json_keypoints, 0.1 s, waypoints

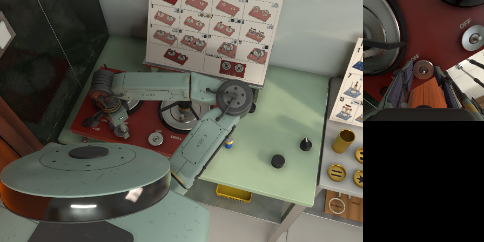R 463 239 844, 0 0 -100, -45 -89 0, 48. Base. Camera 32 -237 1918, 43 24 -87, 41 -91 -5
{"arm": {"points": [463.3, 239.3, 964.2, 478.6, 269.4, 844.1, 447.7, 208.7, 844.3]}, "base": [0.0, 0.0, 0.000]}

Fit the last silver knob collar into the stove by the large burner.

{"arm": {"points": [463.3, 238.7, 961.0, 476.4, 265.0, 841.1, 450.1, 212.9, 841.0]}, "base": [0.1, -0.9, 0.000]}
